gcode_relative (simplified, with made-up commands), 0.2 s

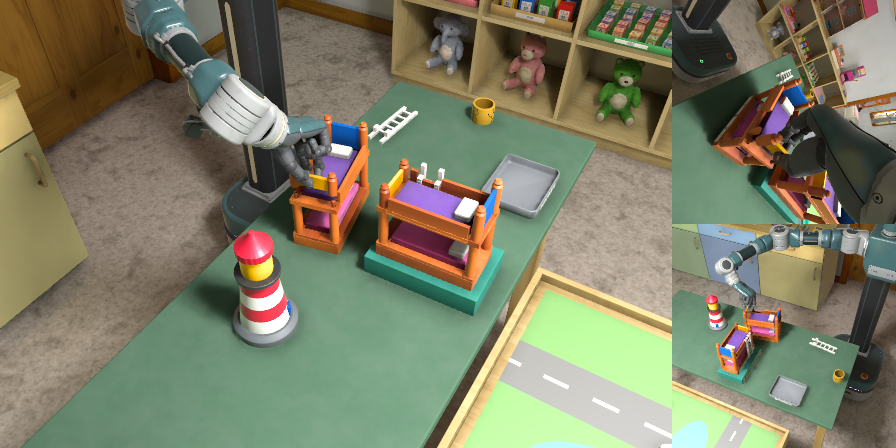R 487 -507 160, 34 10 -94, -28 96 0, 1, tips 15 37 124, 24 53 125, 6 53 125, -10 42 56, -22 41 51. Base. Camera 999 -1113 832, -43 56 -70, 81 58 -3

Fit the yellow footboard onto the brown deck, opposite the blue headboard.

G91 G1 X-0.2 Y0.9 Z-2.1 A1.0 B1.0 C0.3 S0.0
